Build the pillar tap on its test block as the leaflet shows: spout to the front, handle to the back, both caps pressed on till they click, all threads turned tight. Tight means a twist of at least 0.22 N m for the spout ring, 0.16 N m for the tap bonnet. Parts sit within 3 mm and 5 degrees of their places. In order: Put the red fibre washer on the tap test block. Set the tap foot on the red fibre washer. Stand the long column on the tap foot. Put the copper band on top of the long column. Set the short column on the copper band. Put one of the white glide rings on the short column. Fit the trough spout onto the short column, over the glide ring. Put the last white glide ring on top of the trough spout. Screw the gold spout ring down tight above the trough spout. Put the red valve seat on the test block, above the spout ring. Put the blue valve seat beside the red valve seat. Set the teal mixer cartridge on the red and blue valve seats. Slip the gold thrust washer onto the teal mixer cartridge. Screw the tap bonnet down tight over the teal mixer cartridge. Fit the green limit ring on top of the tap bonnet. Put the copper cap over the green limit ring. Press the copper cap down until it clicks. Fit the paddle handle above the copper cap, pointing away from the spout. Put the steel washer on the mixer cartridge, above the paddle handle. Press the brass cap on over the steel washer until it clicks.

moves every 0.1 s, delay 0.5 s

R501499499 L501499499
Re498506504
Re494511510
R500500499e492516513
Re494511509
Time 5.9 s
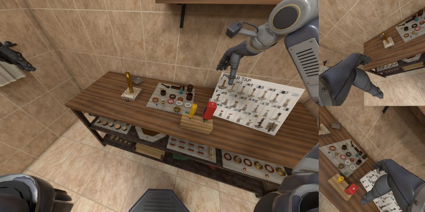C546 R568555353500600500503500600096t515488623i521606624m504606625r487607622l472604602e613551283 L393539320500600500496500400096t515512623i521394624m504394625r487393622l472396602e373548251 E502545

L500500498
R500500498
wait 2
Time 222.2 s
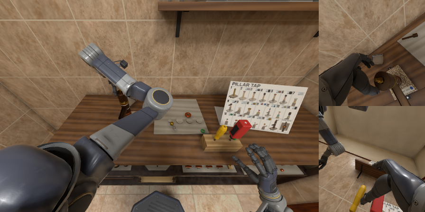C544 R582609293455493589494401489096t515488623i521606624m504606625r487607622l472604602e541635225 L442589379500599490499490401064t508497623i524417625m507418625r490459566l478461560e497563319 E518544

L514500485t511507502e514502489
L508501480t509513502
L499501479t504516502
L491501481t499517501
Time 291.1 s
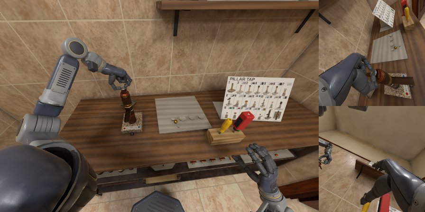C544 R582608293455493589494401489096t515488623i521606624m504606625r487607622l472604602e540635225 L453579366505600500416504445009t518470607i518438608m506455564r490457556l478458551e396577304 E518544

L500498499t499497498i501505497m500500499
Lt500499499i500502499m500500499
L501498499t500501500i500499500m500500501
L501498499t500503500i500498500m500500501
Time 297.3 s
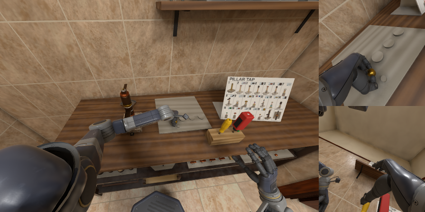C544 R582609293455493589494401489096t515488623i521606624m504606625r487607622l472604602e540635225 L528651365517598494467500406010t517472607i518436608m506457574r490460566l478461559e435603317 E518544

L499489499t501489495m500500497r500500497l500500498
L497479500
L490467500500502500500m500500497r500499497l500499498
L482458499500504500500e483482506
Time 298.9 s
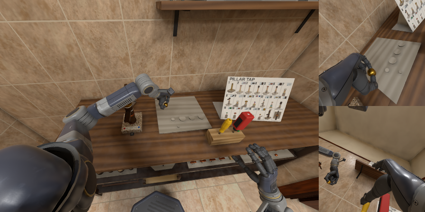C544 R582609293455493589494401489096t515488623i521606624m504606625r487607622l472604602e540635225 L507607365515598492454500411009t518470607i518437608m506455563r490457556l478458551e418585320 E518544

L459473499500508500500
L454479499500509500500
L452485499500510500500e483498485
L452490499499510501500e484498485
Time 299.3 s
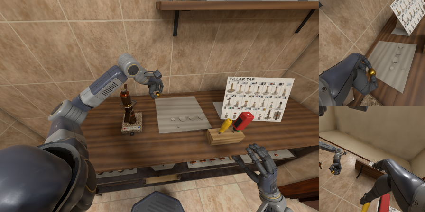C544 R582609293455493589494401489096t515488623i521606624m504606625r487607622l472604602e540635225 L496588365515598491447500415010t518470607i518437608m506455562r490457556l478458551e411575319 E518544

L453493499499510501500e487499487
L458495499500509500500e489501488
L472502499500506500500
L487509498500503501500
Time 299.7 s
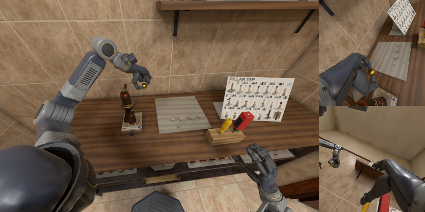C544 R582609293455493589494401489096t515488623i521606624m504606625r487607622l472604602e540635225 L478576365514598489436501423010t518470607i518437608m506455562r490457556l478458551e404572314 E518544

L496508498500501501500
hold
hold
L501499499
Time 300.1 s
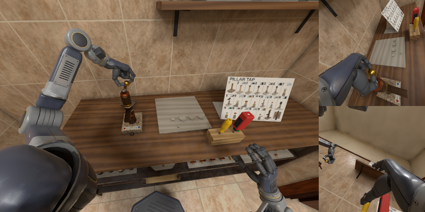C544 R582609293455493589494401489096t515488623i521606624m504606625r487607622l472604602e541635225 L459573365512598487426500432010t518470607i518437608m506455562r490457556l478458551e398572308 E518544

hold
L500502499499500501500
L500504499498500502500
L501505499
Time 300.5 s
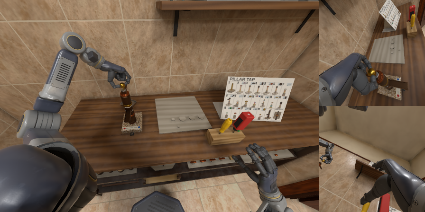C544 R582609293455493589494401489096t515488623i521606624m504606625r487607622l472604602e540635225 L453575365511598487424500436010t518470607i518437608m506455562r490457556l478458551e397574306 E518544

L501506499
L500506498
L500506498
hold
hold
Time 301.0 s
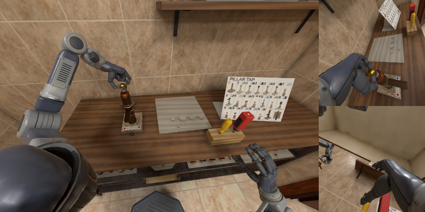C544 R582609293455493589494401489096t515488623i521606624m504606625r487607622l472604602e541635225 L453577365510598485424498436010t518470607i518437608m506455562r490457556l478458551e397574306 E518544

hold
hold
L500500499
L500502499
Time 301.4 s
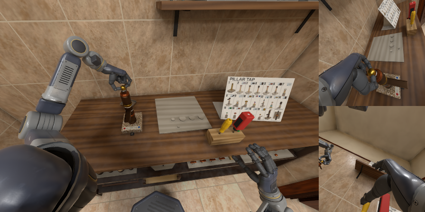C544 R582609293455493589494401489096t515488623i521606624m504606625r487607622l472604602e541635225 L453580365509598485424497436010t518470607i518437608m506455562r490457556l478458551e397576306 E518544

L500504499
L500506499
L501507499
L500507499
L500507500
L500508500
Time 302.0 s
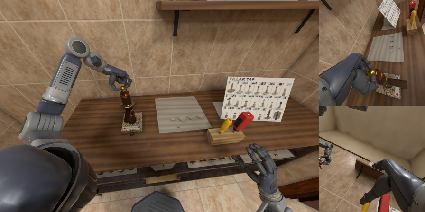C544 R582609293455493589494401489096t515488623i521606624m504606625r487607622l472604602e540635225 L453580365509598485424498436010t518470606i518437608m506455562r490457556l478458551e397577306 E518544

hold
L500508499
hold
hold
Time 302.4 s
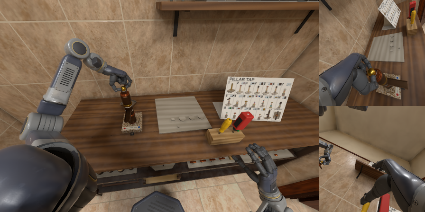C544 R582609294455493589494401489096t515488623i521606624m504606625r487607622l472604602e540635225 L453581366510598486424498435010t519470606i519437607m506455562r490457556l478458551e397577306 E518544

L500503500t500495498i501506498
L500506500t500500501i500501500
Lt500502500i500499500
L500504498t499504501i499497500
L500500498t499504500i499496500
L501497498t499507500i499492500m500501503r500501502l500501501
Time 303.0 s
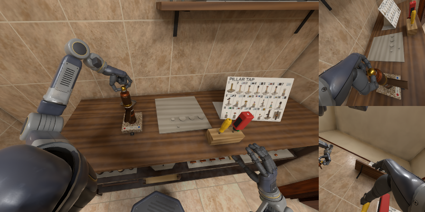C544 R582609294455493589494401489096t515488623i521606624m504606625r487607622l472604602e541635225 L453581366510599486424498435010t519470606i519436607m506455562r490457556l478458551e397578306 E518544

L501489496t498506500m500501506r500500504l501503503
L501481491501500500500i499496501r500501505l500501504
L501481478t499501500m500500506r500503505l500501503
L501485466m500500505r500503504l500499504e489497487
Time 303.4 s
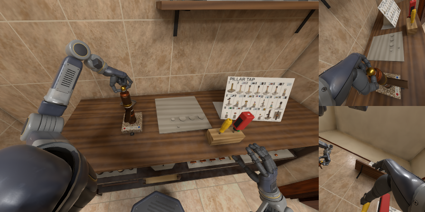C544 R582609293455493589494401489096t515488623i521606624m504606625r487607622l472604602e541635225 L453582365509598485424497435013t519473606i518434607m506455562r490457556l478458551e397578305 E518544

L500488460m500501505r500502503l501501504e482494478
L500490458r500500502l501501504e482493476
L501492458r500500502e485496477
L501492460e484491474
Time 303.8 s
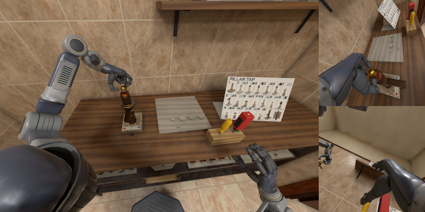C544 R582609293455493589494401489096t515488623i521606624m504606625r487607622l472604602e540635225 L453577363509599486424498435023t517480606i517427607m506456568r490458560l478460554e397576306 E518544

L501493467r500499501e487492478
L501495476e494497488
L500497487e497500494
hold
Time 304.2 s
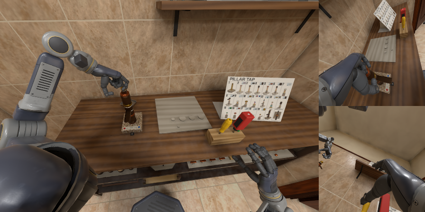C544 R582608293455493589494401489096t515488623i521606624m504606625r487607622l472604602e541635225 L453572346509599486424498435022t517479606i517427608m506457574r490460564l479461559e390574297 E518544

hold
hold
hold
hold
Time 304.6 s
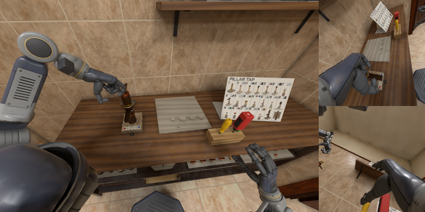C544 R582609293455493589494401489096t515488623i521606624m504606625r487607622l472604602e541635225 L453570333509599486424498435022t517479606i517427608m506457574r490460566l479461560e385572289 E518544

L501500498
L502500498
hold
hold
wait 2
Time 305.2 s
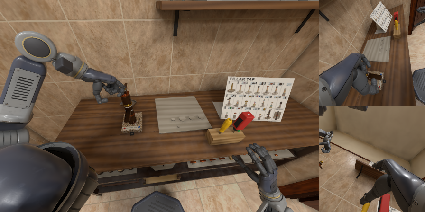C544 R582608293455493589494401489096t515488623i521606624m504606625r487607622l472604602e541635225 L453570333509599486424498435022t517479606i517427608m506457574r490460566l479461560e385571288 E518544

hold
hold
hold
hold
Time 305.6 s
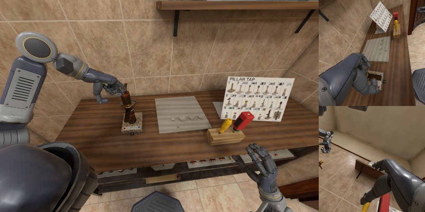C544 R582609293455493589494401489096t515488623i521606624m504606625r487607622l472604602e541635225 L453570333509599486424498435022t517479606i517427608m506457574r490460566l479461560e385571288 E518544

hold
hold
hold
hold
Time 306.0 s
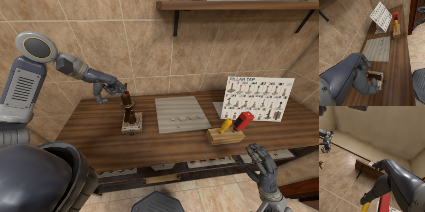C544 R582609293455493589494401489096t515488623i521606624m504606625r487607622l472604602e541635225 L453570333509599486424498435022t517479606i517427608m506457574r490460566l479461560e385571288 E518544

hold
hold
hold
hold
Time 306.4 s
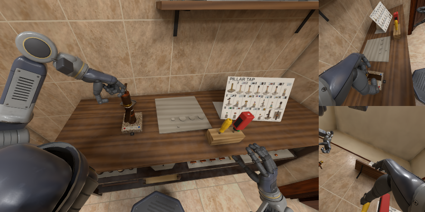C544 R582609293455493589494401489096t515488623i521606624m504606625r487607622l472604602e541635225 L453570333509599486424498435022t517479606i517427608m506457574r490460566l479461560e385571288 E518544

done
